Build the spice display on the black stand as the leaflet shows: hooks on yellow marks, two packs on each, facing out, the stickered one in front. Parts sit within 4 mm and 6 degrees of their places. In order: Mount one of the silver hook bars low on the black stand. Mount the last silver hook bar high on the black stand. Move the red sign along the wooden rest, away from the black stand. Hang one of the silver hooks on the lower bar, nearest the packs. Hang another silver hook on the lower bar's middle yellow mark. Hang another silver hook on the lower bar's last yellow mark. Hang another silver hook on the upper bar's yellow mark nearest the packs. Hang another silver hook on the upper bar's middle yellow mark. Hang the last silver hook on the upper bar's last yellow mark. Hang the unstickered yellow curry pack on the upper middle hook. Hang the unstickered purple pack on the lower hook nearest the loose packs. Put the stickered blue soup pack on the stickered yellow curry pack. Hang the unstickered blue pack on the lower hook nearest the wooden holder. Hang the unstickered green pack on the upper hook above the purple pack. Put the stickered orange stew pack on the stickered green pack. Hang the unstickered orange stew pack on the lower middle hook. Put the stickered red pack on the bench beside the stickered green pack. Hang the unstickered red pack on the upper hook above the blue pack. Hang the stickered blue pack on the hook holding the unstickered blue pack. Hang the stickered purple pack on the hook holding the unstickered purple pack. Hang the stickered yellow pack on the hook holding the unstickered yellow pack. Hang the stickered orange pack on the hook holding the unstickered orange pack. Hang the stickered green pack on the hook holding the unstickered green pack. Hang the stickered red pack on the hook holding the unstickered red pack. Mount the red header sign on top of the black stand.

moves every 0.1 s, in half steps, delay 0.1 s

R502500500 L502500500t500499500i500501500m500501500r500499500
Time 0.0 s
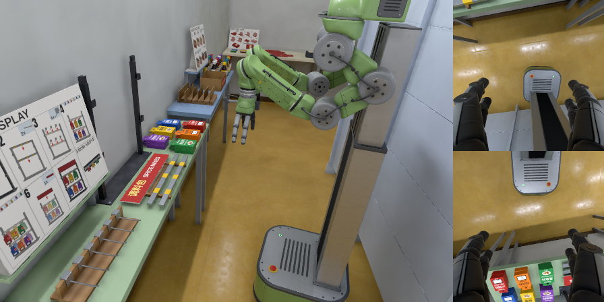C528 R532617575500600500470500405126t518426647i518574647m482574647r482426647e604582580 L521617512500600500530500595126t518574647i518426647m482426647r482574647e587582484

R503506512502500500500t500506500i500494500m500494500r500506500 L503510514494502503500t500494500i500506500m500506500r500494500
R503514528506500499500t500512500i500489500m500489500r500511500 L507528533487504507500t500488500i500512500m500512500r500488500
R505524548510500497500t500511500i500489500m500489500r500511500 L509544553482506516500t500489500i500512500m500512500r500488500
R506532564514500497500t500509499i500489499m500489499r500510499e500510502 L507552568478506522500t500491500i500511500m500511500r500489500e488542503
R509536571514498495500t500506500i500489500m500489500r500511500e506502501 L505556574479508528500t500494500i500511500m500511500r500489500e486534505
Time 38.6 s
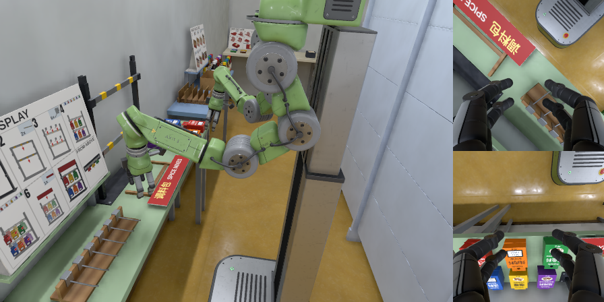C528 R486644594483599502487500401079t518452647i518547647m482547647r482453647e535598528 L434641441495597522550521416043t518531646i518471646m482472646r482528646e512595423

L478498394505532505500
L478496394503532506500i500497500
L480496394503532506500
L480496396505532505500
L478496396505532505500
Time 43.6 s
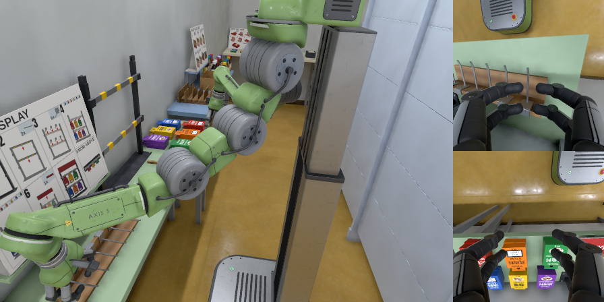C528 R486644593483599502487500401079t518452647i518547647m482547647r482453647e535598527 L417660370504594534485534407015t518517630i518486630m482486630r482514630e479591391

L504530514i500498501m500498501
L504524512t500499500
L503516508m500499500
L503508504
hold
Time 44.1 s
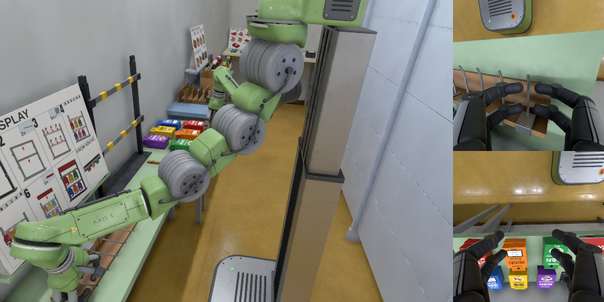C528 R486644593483599502487500401079t518452647i518547647m482547647r482453647e535598527 L418667373504594534485534407015t518516631i518484631m482484631r482515630e479593392

hold
Lt500497500i500503500m500503500r500497500
Lt500495500i500505500m500505500r500495500
Li500505500m500505500
Lt500496500i500505500m500505500r500495500
Lt500497500i500505500m500505500r500495500
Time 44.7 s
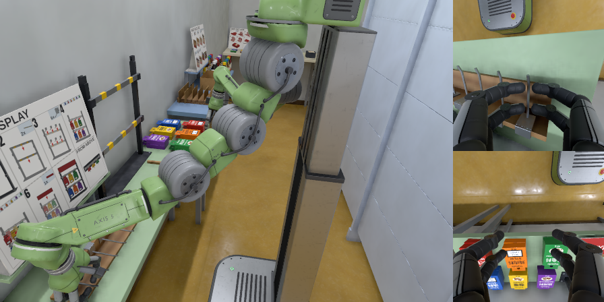C528 R486644593483599502487500401079t518452647i518547647m482547647r482453647e535598527 L418667373504594534485534407006t518511631i518489631m482489631r482511630e479593392

Lt500497500i500505500m500505500r500495500
Lt500496500i500505500m500505500r500495500
Lt500498500i500500499m500500499r500500499
Lt500498498i500506496m500506496r500494496
Lt500498497
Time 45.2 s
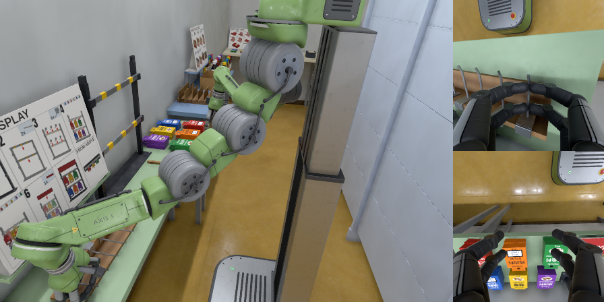C528 R486644593483599502487500401079t518452647i518547647m482547647r482453647e535598527 L418666373504594534485534407000t518508630i518493630m482493630r482507630e479593392

Lt500497498i500507497m500507497
L502496502501500506500
L502488502501500508500t500497498m500507497r500493497
L502470502501500506500t500496498i500508496m500508496r500491496
L502456500501500504500t500495497i500508495m500508495r500490494
L502456500
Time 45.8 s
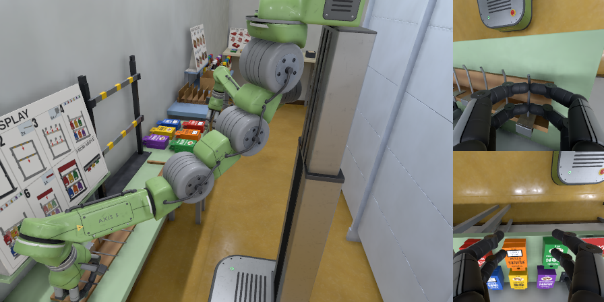C528 R486644593483599502487500401079t518452647i518547647m482547647r482453647e535598527 L418661373500594534483534407000t518508631i518493631m482493631r482508631e482594393

L500464500t500494496i500510494m500510493r500489493
L500480500
L502492502t500493496i500511493m500512493r500487492
Lt500493495i500512492m500512492r500487491
L502498500t500492495i500513492m500513491r500486491
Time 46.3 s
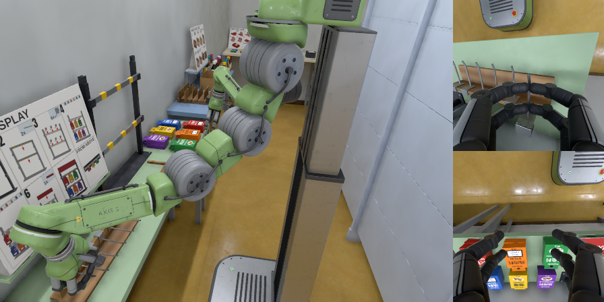C528 R486644593483599502487500401079t518452647i518547647m482547647r482453647e535598527 L418657373500594535483534408000t518508630i518493631m482493631r482508631e482593394

L502494502i500514491m500514490r500485490
L510478513
L516460530
L518456558e527512537
L516458587e528514547
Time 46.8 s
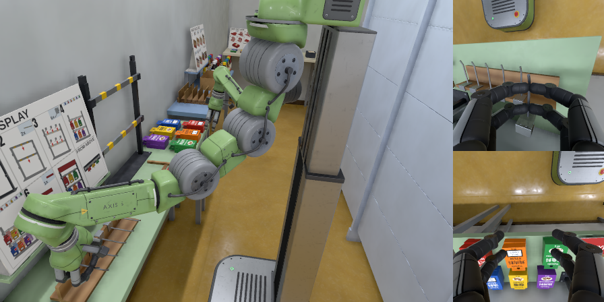C528 R486644593483599502487500401079t518452647i518547647m482547647r482453647e535598527 L420649382499594534483533407000t518508631i518493631m482493631r482508631e486594398

Re498504502 L514468603
L511476610
L511482612502500498500
L509480610
L508482608502500498500
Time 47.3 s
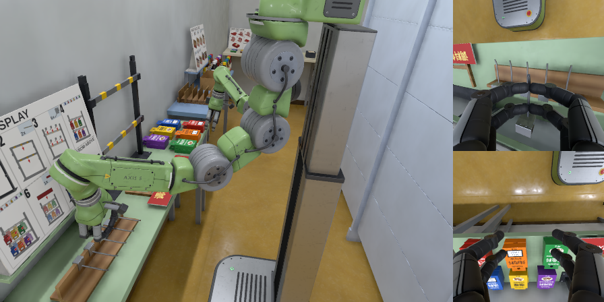C528 R486644594483599502487500401079t518452647i518547647m482547647r482453647e535599528 L423643410500594533484533407000t518508631i518493631m482493631r482508631e495596411

L509482610
L511480610t500491494i500515490m500515490r500484489
L511480610
L509482610
L509480610502498498500
